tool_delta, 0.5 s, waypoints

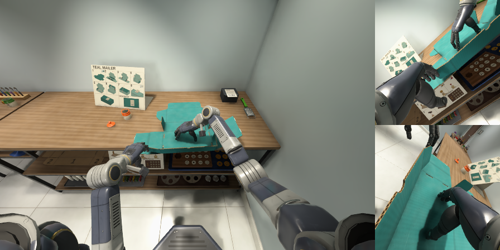R -10 581 473, -3 100 3, -99 -4 16, 96, tips 13 -11 122, 21 104 125, 4 100 126, -13 105 122, -28 103 103. L -211 537 323, 3 96 26, -12 26 -96, 60, tips 15 -9 125, 21 -84 126, 4 -84 125, -12 -85 122, -28 -87 109. Base. Head 0 45. Camera 597, 0 70 71, 100 0 0

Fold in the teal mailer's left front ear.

R502495519504502501487t502505501i500501500m499495502r500500500l500499500 L548428501475500500501t500500500i500500500m500500500r500500500l500500500 B500500500
